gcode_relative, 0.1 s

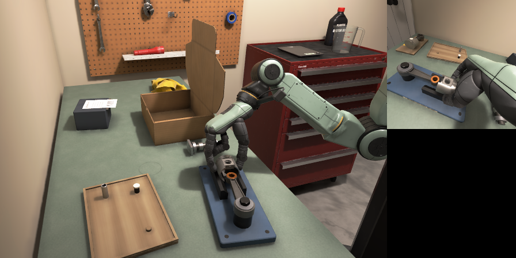R 541 -64 64, 4 36 -93, 100 -10 0, 29, tips 20 23 149, 20 88 150, 8 54 75, -13 52 68. Base. Camera 778 496 490, -23 -85 -47, -97 25 1

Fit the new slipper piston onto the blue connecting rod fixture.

G91 G1 X0.1 Y2.2 Z-0.1 A0.0 B0.0 C0.0 S13.9
